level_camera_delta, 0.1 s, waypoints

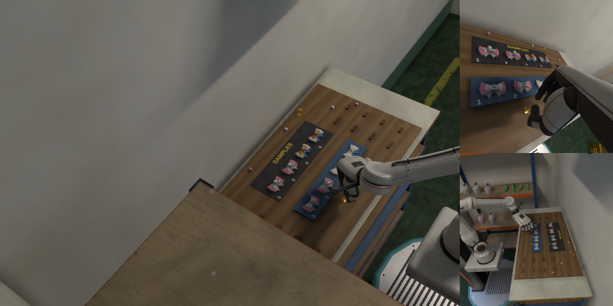R 227 1433 911, -4 100 0, -17 -1 99, 5, tips 25 47 154, 25 85 156, 9 62 104, -14 57 93, -30 55 84. Base. Camera 2332, -9 79 61, 99 12 0

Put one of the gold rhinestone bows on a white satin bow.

R510522494500474502501t500499500i499501501m499500502r500500500l500500500 B500499500
